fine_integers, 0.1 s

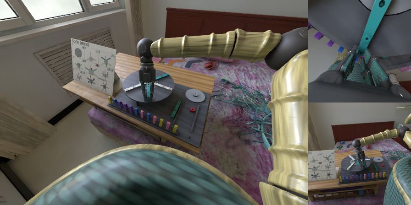R 469 205 118, -40 -18 -90, 40 -92 0, 17. Camera 122 29 523, 60 25 -76, 38 -93 0
46857,20505,11785,29126,6069,-6616,1734

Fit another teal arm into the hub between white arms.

46871,20498,11764,29122,6068,-6591,3234
